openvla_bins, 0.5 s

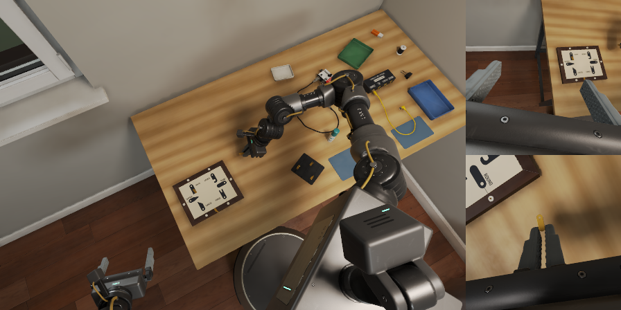R 53 -10 1200, -39 40 83, -19 -92 36, 7. L -279 275 764, -14 -39 91, 98 -20 7, 110. Base. Camera 1188, -1 -36 -93

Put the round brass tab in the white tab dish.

168 45 152 130 159 196 16 128 128 128 128 128 128 255 128 128 128
